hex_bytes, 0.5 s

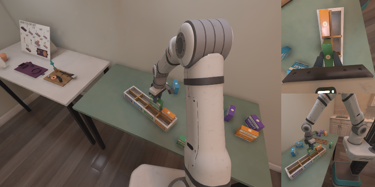R 102 644 536, 0 100 -1, -71 -1 -70, 29. Base. Camera 1588, 0 74 67, 100 0 0

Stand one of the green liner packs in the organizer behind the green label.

8057DC9D37FF7D783BC1C800800800
